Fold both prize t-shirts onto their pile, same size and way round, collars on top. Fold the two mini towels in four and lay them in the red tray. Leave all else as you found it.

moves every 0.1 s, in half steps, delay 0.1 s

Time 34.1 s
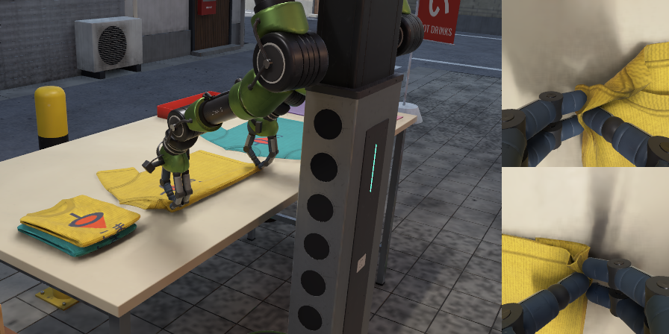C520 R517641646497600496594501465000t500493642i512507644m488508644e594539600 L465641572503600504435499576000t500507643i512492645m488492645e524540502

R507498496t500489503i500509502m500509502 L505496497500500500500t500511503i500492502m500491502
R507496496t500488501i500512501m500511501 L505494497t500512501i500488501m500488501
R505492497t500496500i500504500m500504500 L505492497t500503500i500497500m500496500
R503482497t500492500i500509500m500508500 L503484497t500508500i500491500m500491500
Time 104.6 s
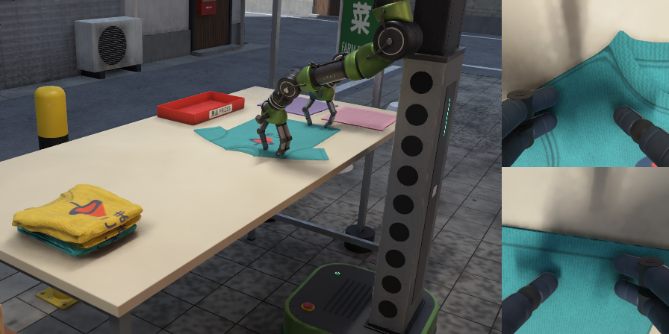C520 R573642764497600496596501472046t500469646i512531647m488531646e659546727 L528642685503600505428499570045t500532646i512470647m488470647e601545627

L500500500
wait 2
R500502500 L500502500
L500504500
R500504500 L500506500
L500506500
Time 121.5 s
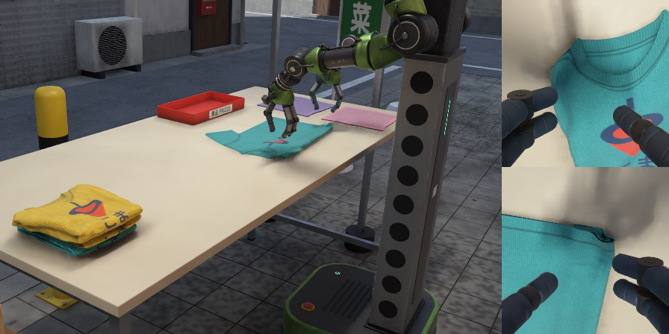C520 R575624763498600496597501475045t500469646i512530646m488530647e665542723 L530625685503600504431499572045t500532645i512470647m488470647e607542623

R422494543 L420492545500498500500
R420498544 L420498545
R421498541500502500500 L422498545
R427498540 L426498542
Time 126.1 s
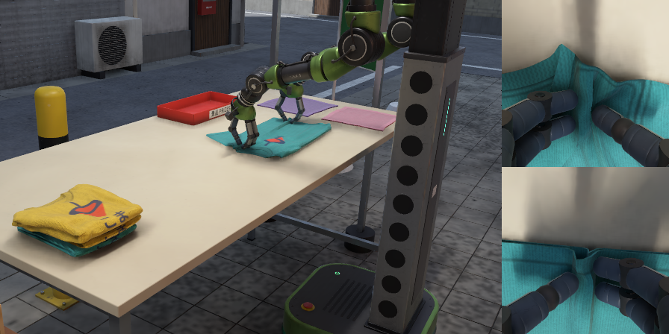C520 R546644777497600496595501469013t500485643i512515644m488515645e635553740 L504644698502600504425499566012t500515643i512486644m488485645e581552641

Ri500503502 Lt500502501i500497502
Rm500503501 Lt500502501
R501506498t500496501i500504502m500504501 Lt500503501i500496502m500497501
Rt500494501i500506502m500506501 L501504498t500506501i500493502m500494501
Rt500492501i500508502m500507501 Lt500507501i500492502m500492501
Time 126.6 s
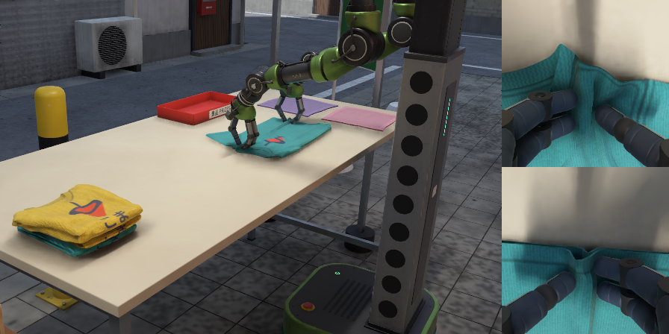C520 R546643777497600496595502469017t500482644i512515645m488517645e635553740 L504643699502600504425499566016t500518644i512485645m488484645e581552642

R502504500i500508502 Lt500507501i500491502
Rt500494501i500509502m500506501 Lt500506501i500492502m500493501
Rt500498501i500504502m500503501 Lt500503501i500495502m500497501
Rt500504500i500499501m500497500 L504506499t500496500i500501501m500503500
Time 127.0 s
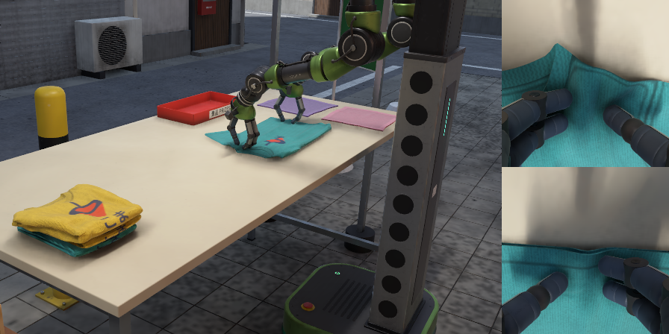C520 R546643778497600496595501469027t500477645i512519645m488522646e635553740 L503643698502600504425499566027t500524645i512481645m488478646e581552642

Rt500511497i500493499m500492498 Lt500488497i500507499m500508498
Rt500516494i500489497m500488496 Lt500482494i500512497m500513496
R501504498t500516493i500488496m500487496 L502504500t500482493i500513496m500514496
Rt500510496i500491498
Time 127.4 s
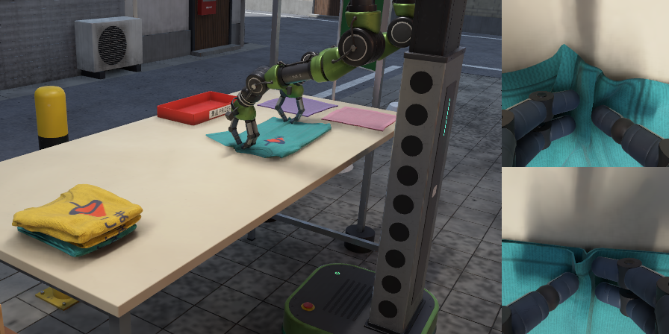C520 R546644777497600496595501469007t500489641i512512643m488513643e635553740 L504644698502600504425499566005t500511641i512489643m488488643e581552641

Rt500503500i500496500m500496500 L500502500t500497500i500504500m500504500
R502502500t500498503i500500502m500501502 Lt500501502i500501501m500500501
Rt500497503i500502502m500502502 Lt500503503i500499502m500499502
R502504500t500496503m500503502 L502504500t500504503m500498502
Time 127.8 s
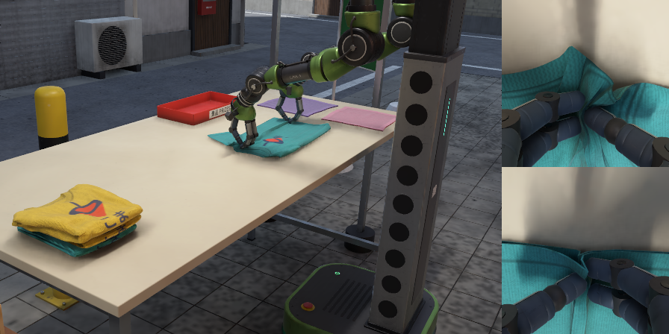C520 R546644777497600496595501469000t500491642i512508643m488509644e635553740 L504644698502600504425499566000t500508642i512492643m488491644e581552642

Ri500503502 L502506500t500504502i500498502
Rt500497502m500503502 Lm500497501
R502506500t500497502 Lt500503502i500497502
Rt500496501i500504502m500503501 L502506500t500504502m500497501
Rt500496502i500505503m500503502 Lt500505503i500495503m500496502
R502506500t500499501i500502502m500501501 Lt500501501i500498502m500500501
R502504500t500503500i500500501m500498500 L502506500t500497499i500501500m500503499
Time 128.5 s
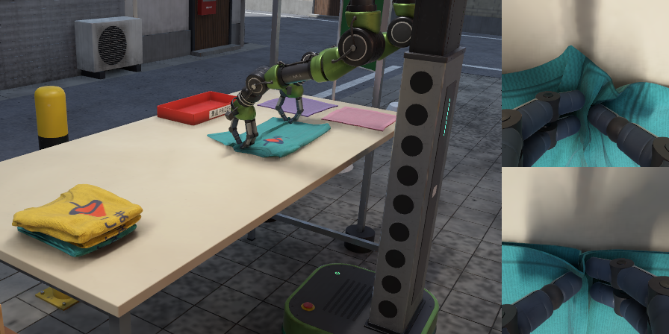C520 R546643778497600496595502469004t500488644i512509645m488511645e635553740 L503643699502600505425498566004t500511644i512491645m488489645e581552642

Rt500505499i500499500m500497499 L503506497t500496499i500502500m500504499
Rt500506498i500498500m500496499 Lt500495498i500503500m500504499
Rt500510496i500493498m500492497 Lt500491496i500507498m500507497
Rt500512494i500491496m500491496 L502504500t500486493i500510496m500511495
Rt500515492i500488495m500488495 Lt500485492i500511495m500512495
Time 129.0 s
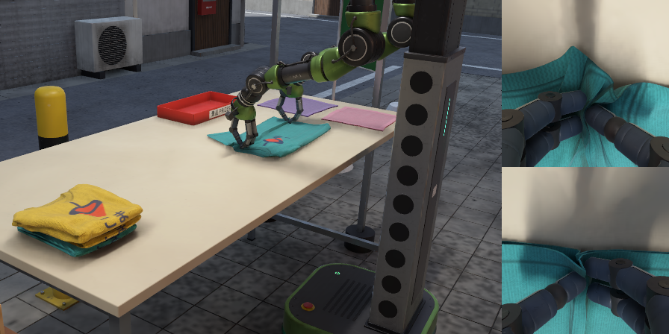C520 R546644778497600496595501469000t500492643i512507644m488507644e635553740 L504644698502600504425499566000t500508643i512493644m488493644e581552641

Rt500515492i500488495 Li500512495
R501504498t500515492 L502506500
hold
Rm500489495 Lm500511495
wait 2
R502490500 L502492500500502500500
R503478497 L504478499500504498500
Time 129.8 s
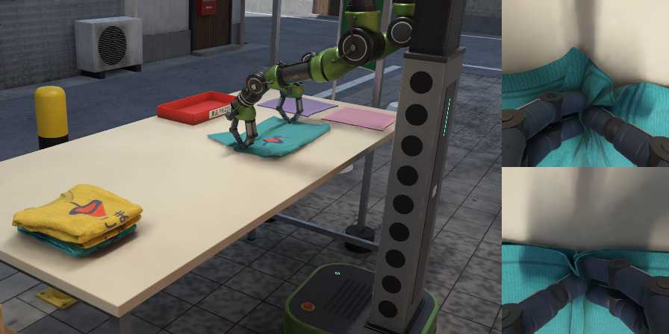C520 R546644777497600496595501469000t500493643i512506644m488506644e635553740 L504644698502600504425499566000t500507642i512493644m488494644e581552642

R505466497 L505466497
R509458494t500515492 L509458494m500511495
R515456492 L515456492500502500500
R517454492500498500500 L517454492
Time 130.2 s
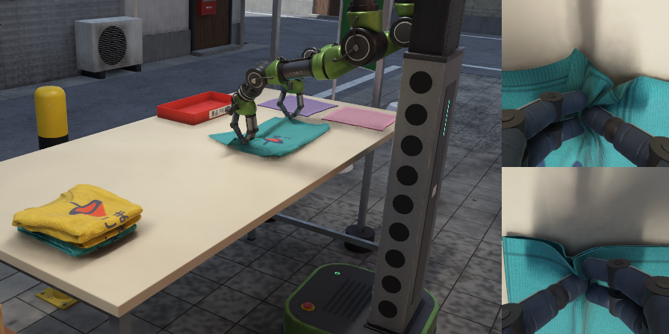C520 R547638777497600496595501469000t500493643i512506644m488506644e637552739 L504639698503600504426500567000t500507642i512493644m488494644e583552640

R519454492500498498500i500488495 L518454490500504500500
R520456489 L520456489500504498500t500485492
R522454489499498496500 L522456487
R525454486 L523456486499502496500
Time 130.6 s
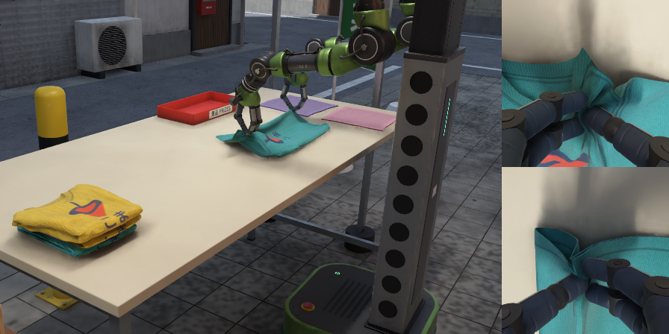C520 R550631775498600495595501470000t500493643i512506644m488506644e642552736 L507631696503600504427500569000t500507642i512493644m488494644e587551638

R525452486497496497500 L525454486497502497500
R527454485497496497500m500488495 L527452485497502495500
R529456485497496495500 L531454484497502495500
R533456482497498495500 L533456482497502495500
